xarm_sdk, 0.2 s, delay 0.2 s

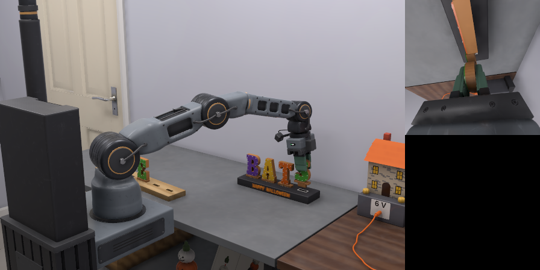R 667 -233 119, 2 -15 -99, 100 1 1, 16. Base. Camera -773 -1086 679, 71 65 -26, 67 -74 -2
arm.set_servo_cartesian([667.4, -233.1, 118.7, 179.1, 8.5, 90.2])
arm.set_gripper_position(143)
base.move(0.0, 0.0, 0.0)

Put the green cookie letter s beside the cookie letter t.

arm.set_servo_cartesian([674.0, -232.4, 116.5, 178.9, 8.6, 90.2])
arm.set_gripper_position(0)
base.move(0.1, 0.0, 0.0)
